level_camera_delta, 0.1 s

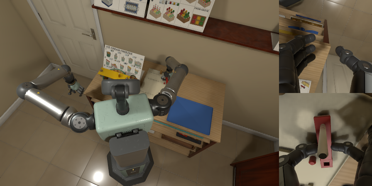R 330 1318 985, 3 100 -1, 100 -3 3, 20, tips 0 -20 128, 23 84 142, 0 17 130, -23 83 143. L -505 1155 716, 0 100 1, -98 0 18, 40, tips 0 30 145, 23 -28 147, 0 -28 146, -23 -28 147. Base. Camera 1327, 2 85 53, 100 -3 0

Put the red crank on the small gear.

R501488500500500501485t500502499i500498501m500495498r500497501 L500500500500500500501t500500500i500499500m500499500r500499500 B500500500
